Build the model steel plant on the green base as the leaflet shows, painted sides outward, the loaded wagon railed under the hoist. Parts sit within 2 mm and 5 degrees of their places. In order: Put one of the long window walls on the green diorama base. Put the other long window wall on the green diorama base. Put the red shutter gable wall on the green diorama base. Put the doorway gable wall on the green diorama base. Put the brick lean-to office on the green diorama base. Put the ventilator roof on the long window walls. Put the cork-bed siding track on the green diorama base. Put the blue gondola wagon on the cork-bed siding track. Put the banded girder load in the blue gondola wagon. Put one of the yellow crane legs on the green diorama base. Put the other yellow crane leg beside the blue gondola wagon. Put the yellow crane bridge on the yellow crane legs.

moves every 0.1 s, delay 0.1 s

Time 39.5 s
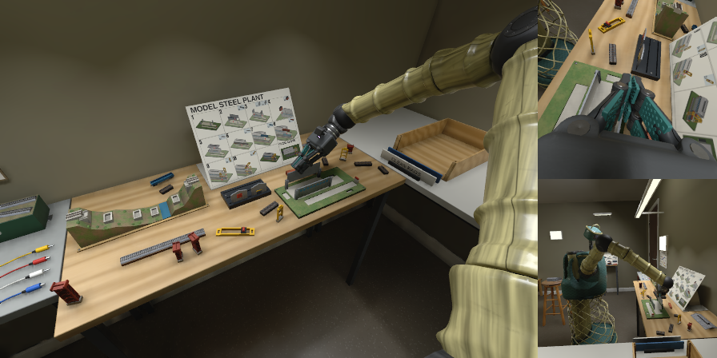C538 R525621425433563461450500587002e604517355 E478538

R500504500
R499505500
R499506499
R500505499
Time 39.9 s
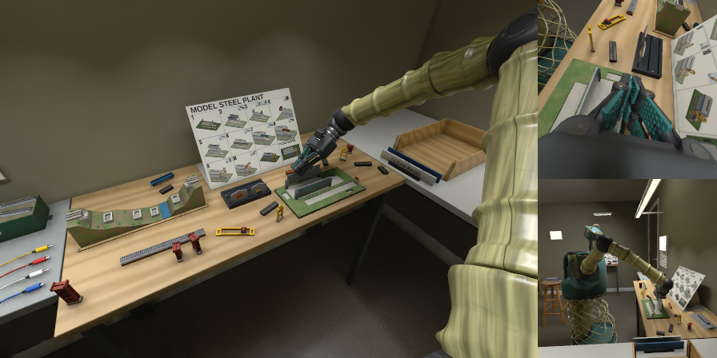C538 R525624425433563461450500587002e604518356 E478538

R500505499
R499504500
R499503500
R499502499
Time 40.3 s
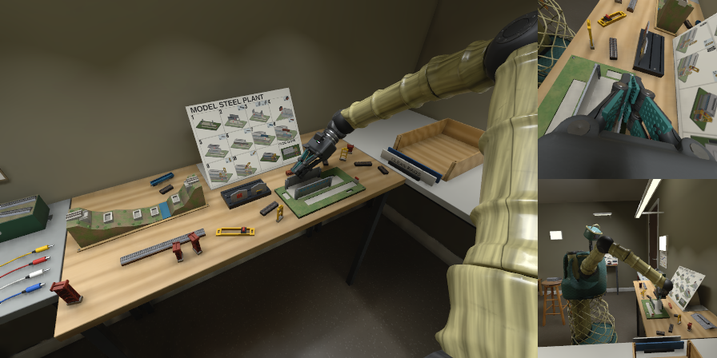C538 R525626425433563461450500587002e603519357 E478538

R500502499
R500502499
hold
R499500500
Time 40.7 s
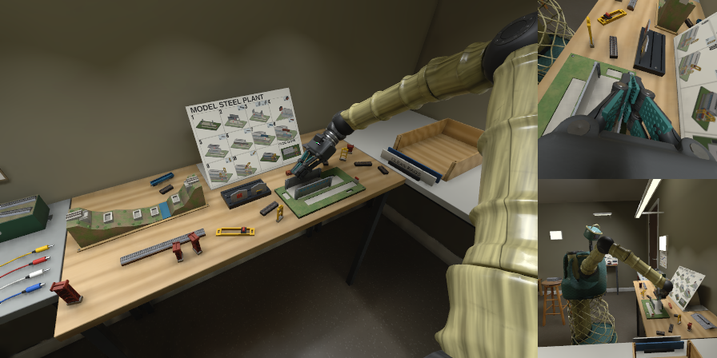C538 R525627425433563461450500587002e604520357 E478538

hold
R499500499500500500500
hold
hold
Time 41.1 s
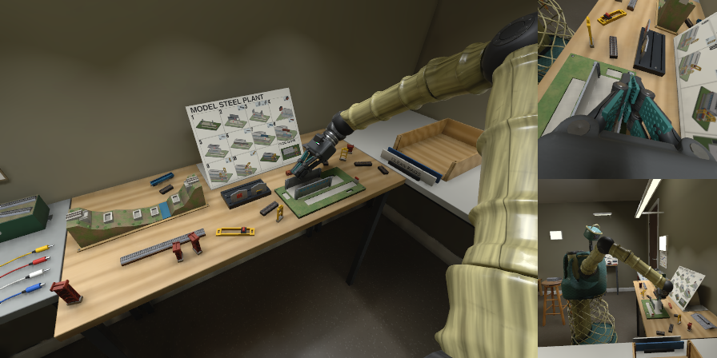C538 R525627425433563461450500587002e603520358 E478538

R499500500500500500515
hold
hold
R500500499
